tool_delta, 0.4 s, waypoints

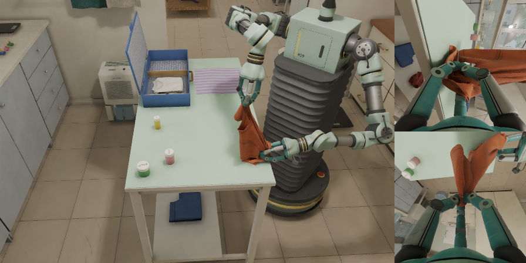R 180 709 976, -17 94 -31, 80 -6 -60, 0, tips 0 -5 147, 7 7 148, -8 6 149. L 282 979 964, -96 27 -5, -20 -82 -54, 0, tips 0 4 148, 7 -3 148, -7 -3 150. Base. Camera 1855, 0 66 75, 100 1 0

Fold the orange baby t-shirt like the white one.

R501503496500499500548t500532476i464477464m538476461 L503497487503500501556t500467475i461522460m543524455 B500500500
